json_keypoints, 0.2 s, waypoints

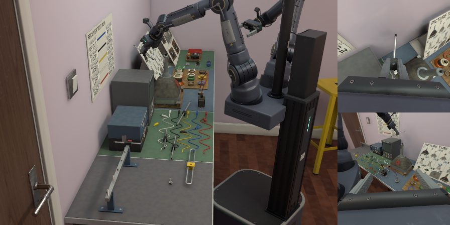R 384 -282 358, 24 93 -28, 97 -23 7, 110. L 590 344 341, 65 -1 -76, -1 -100 0, 17. Base. Camera -840 1715 958, 60 -66 -45, -74 -68 1
{"right": {"points": [355.6, -393.2, 391.4, 321.4, -266.8, 353.1, 447.5, -296.6, 362.3]}, "left": {"points": [511.4, 345.6, 431.7, 589.6, 326.0, 340.9, 590.0, 362.7, 340.9]}, "base": [0.0, 0.0, 0.000]}

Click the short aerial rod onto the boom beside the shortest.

{"right": {"points": [355.2, -392.1, 392.0, 321.0, -265.7, 353.4, 447.2, -295.6, 362.7]}, "left": {"points": [511.1, 346.7, 431.4, 589.4, 335.5, 340.7, 589.7, 355.5, 340.6]}, "base": [-32.2, 45.3, 0.023]}
